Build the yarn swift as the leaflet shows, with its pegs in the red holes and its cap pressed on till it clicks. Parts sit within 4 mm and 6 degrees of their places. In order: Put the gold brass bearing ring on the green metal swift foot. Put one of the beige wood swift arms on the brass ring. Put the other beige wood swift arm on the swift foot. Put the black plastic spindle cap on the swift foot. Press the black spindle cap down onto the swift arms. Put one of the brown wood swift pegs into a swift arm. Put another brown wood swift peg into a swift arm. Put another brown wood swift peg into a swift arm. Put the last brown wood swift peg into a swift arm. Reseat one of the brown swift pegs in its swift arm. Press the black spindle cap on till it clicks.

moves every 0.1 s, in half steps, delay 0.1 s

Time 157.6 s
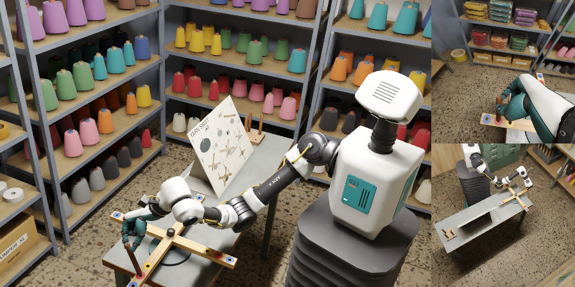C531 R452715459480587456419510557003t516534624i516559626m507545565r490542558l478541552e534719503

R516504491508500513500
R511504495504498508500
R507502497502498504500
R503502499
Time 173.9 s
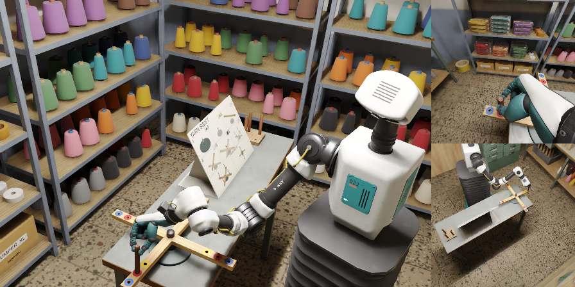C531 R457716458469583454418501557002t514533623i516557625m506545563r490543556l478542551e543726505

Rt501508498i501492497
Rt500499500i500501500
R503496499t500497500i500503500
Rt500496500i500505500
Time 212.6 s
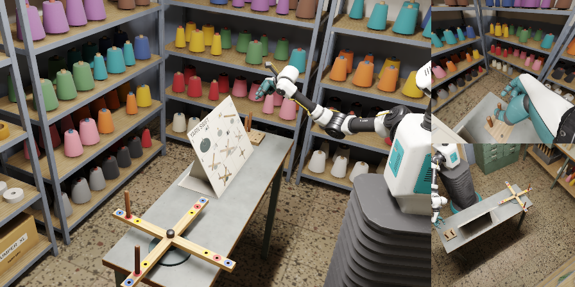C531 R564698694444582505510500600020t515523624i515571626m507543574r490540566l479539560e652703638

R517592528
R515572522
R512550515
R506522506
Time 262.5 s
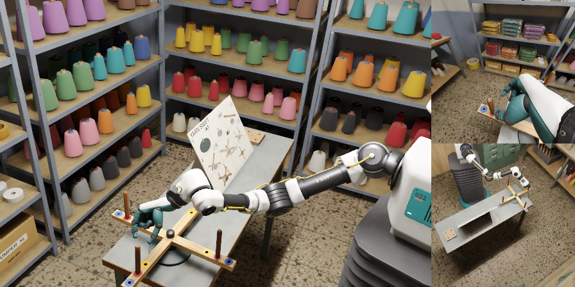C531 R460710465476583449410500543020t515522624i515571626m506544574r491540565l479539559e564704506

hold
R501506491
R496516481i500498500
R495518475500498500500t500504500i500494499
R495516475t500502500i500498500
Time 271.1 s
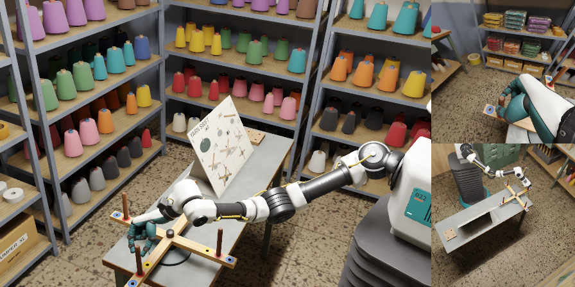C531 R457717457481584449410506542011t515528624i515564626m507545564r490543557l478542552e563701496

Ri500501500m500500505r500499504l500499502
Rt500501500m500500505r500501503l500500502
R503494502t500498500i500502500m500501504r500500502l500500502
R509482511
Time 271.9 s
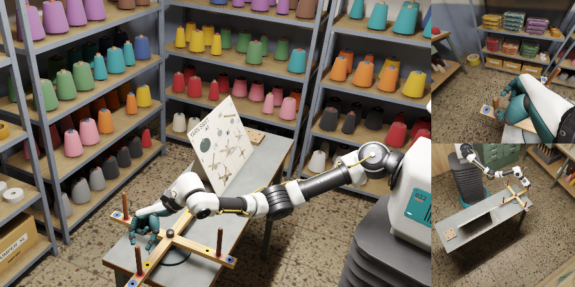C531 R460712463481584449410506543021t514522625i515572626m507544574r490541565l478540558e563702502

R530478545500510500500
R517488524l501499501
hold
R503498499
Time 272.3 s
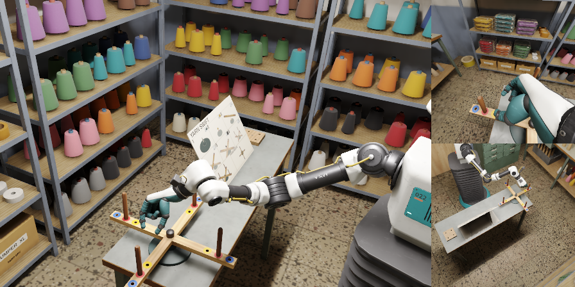C531 R465707472477584450413505548022t514521624i515572626m507544574r490540566l479539560e564703515

hold
hold
B495498500
B487493501
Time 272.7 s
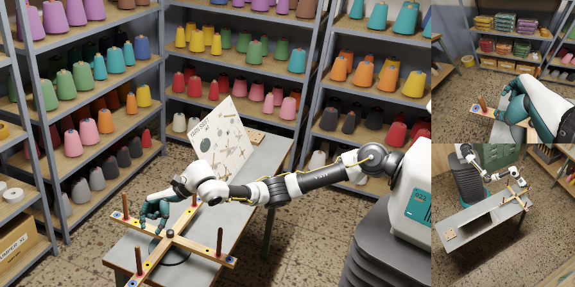C531 R465707472478584450413506548022t514521624i515572626m507544574r490540566l479539560e564703515

B479489503
B471485503
B464482503
B460480504
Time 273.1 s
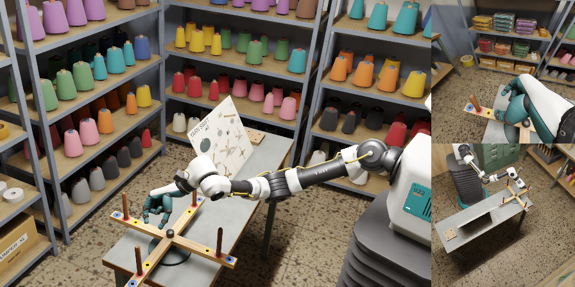C531 R467707480478584450412506548022t514521624i515572626m507544574r490540566l479539560e566703525

B459479505
R503496495 B460479504
B463481504
B467483503
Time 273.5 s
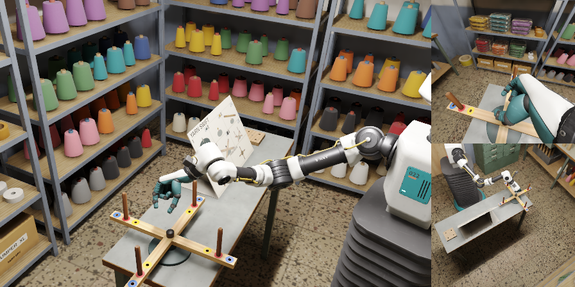C531 R472707497479584449412506546022t514521624i515572626m507544574r490540566l479539560e570703542

B473486503
B481490502
B489494501
hold
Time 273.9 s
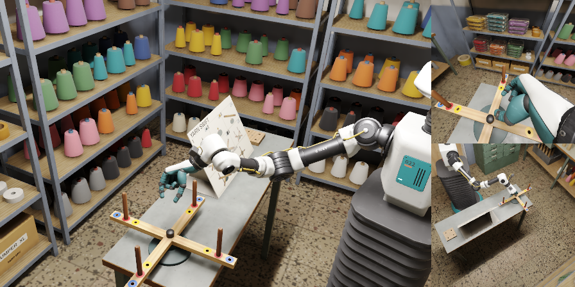C531 R475707509479583449411506546022t514521624i515572626m507544574r490540566l479539560e573703554

hold
hold
hold
hold
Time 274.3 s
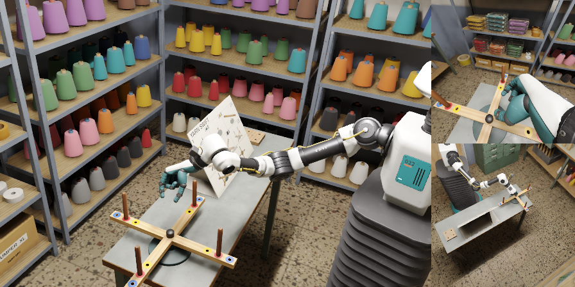C531 R475707508479584449411506546022t514521624i515572626m507544574r490540566l479539560e573703555

hold
hold
hold
hold
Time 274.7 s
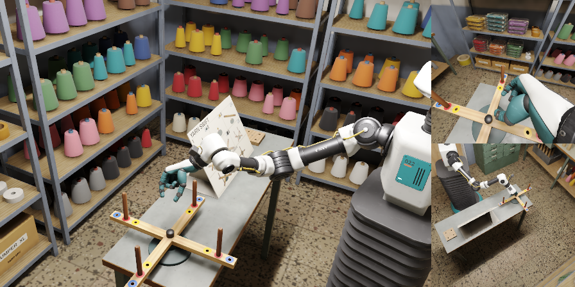C531 R475707509479584449411506546022t514521624i515572626m507544574r490540566l479539560e573703555

R509506494499500504500
R518520489497502508500
R527540480496504512500
R536552472494504518500
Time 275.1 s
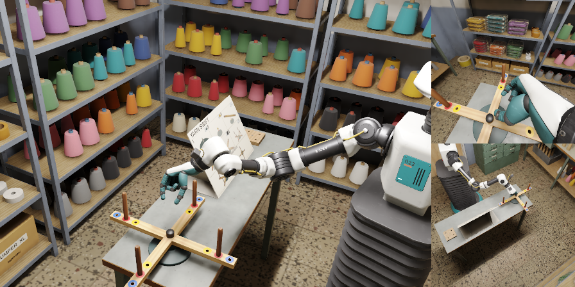C531 R476710508477583449411504546022t514521624i515572626m507544574r490540566l479539560e574705557

R539560467495504521500
R539560467493504520500
R530548472494504515500
R523536479496502512500
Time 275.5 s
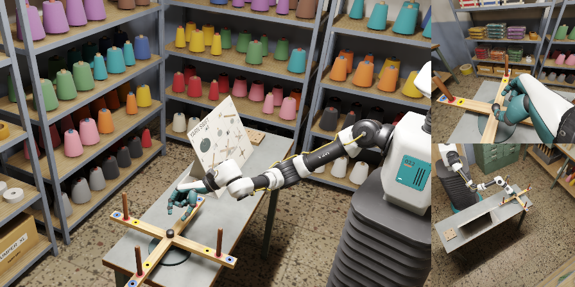C531 R483722501464577447413494549022t514521624i515572626m507544574r490540566l479539560e584717559

R513516489
hold
hold
hold
hold
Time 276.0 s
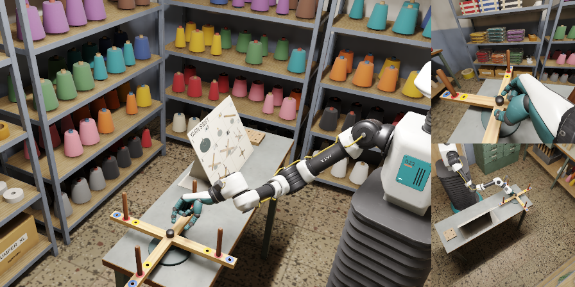C531 R485727499460574446414490550022t514521624i515572626m507544574r490540566l479539560e588721558

hold
hold
R500496500
hold
R503496500
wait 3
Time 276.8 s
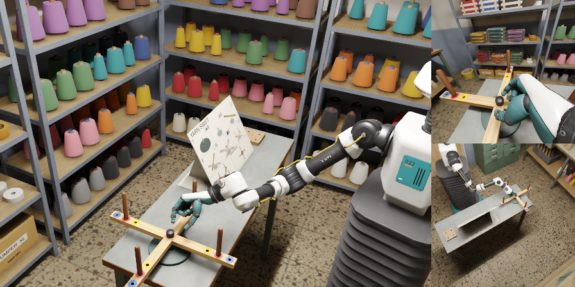C531 R485727499460574446414490550022t514521624i515572626m507544574r490540566l479539560e588721558

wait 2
R499508492
R495522484
R496526482
R497522488
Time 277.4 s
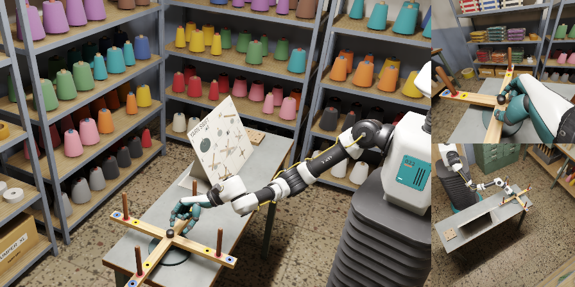C531 R484730497460574446414490550022t514521624i515572626m507544574r490540566l479539560e588722555

R501520496
R503518500
R503526502
R502532501
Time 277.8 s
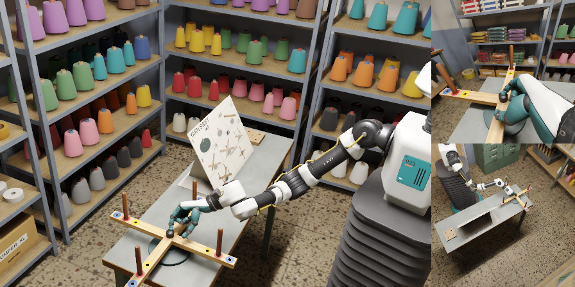C531 R484733495459573445414488550022t514521624i516573626m507544574r490540566l479539560e589723553

R502538501501502496500
R500544500
R500544500
Ri497500500
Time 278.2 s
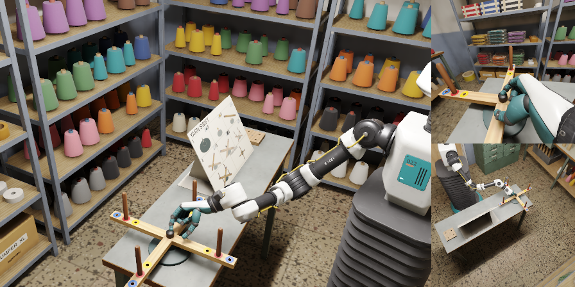C531 R484734496456572446415486550022t514521624i518572625m507544574r490540566l479539560e590724553

Ri496500500
R500540497
R500538497i495500500
R500526497
R500508500i494499501
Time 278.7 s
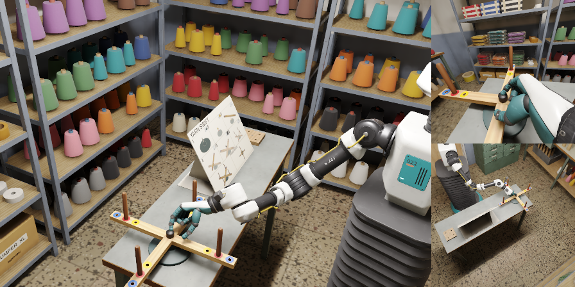C531 R484734496456571446415485550022t514521624i517572625m507544574r490540566l479539560e590724553

R504486505
R508462513t501493500i494507500
R515430521t500488500i495515499
R519404524i499511499
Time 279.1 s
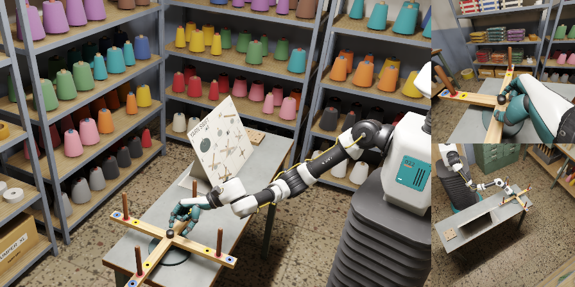C531 R484727498459574446414489550031t515515625i513580626m507544574r490540566l479539560e588721557

R522398524t500494500i502505499
R520398520
R517398520i502500500
R516398519
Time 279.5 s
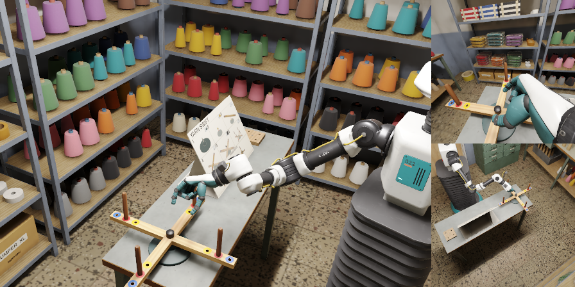C531 R488708502459574446414489550040t515510625i515584625m507544574r490540566l479539560e583715563

R517404517
R515410516
R513428512
R509448509
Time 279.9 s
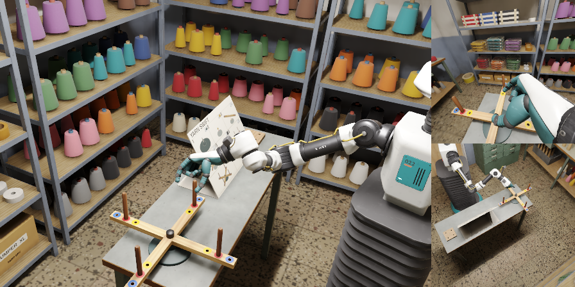C531 R491688506459574446414490550040t515509625i515585625m507544574r490540566l479539560e576703569

R506472505
hold
hold
hold
hold
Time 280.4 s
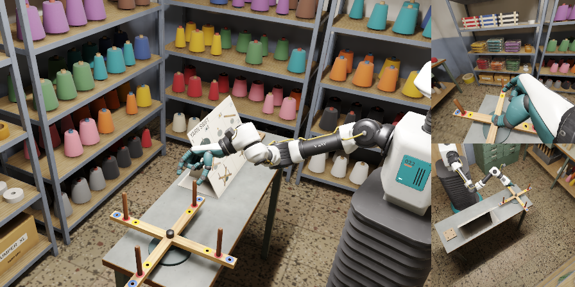C531 R491685507459574446414490550040t515509625i515585625m507544574r490540566l479539560e575701570

hold
hold
R502496497
hold
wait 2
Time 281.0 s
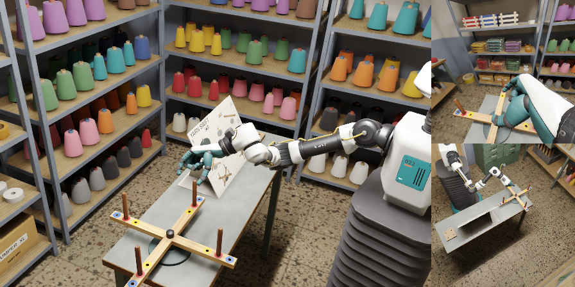C531 R491685507459574446414490550040t515509625i515585625m507544574r490540566l479539560e575702569

hold
hold
hold
hold
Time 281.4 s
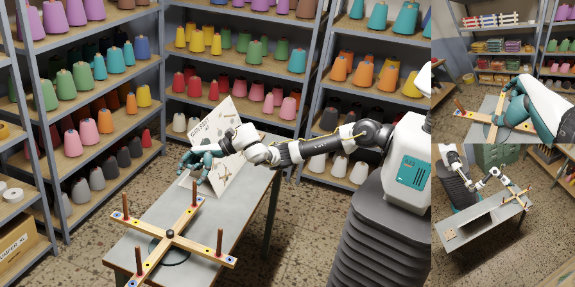C531 R491685507459574446414490550040t515509625i515585625m507544574r490540566l479539560e575702569

hold
hold
hold
hold
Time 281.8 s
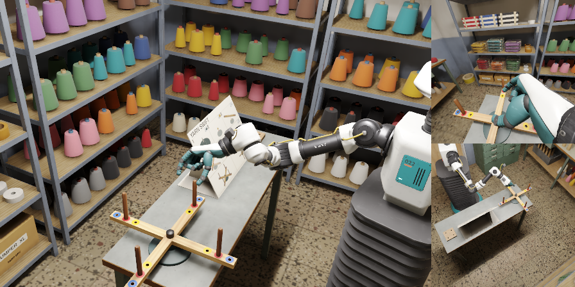C531 R491685507459574446414490550040t515509625i515585625m507544574r490540566l479539560e575702569

done
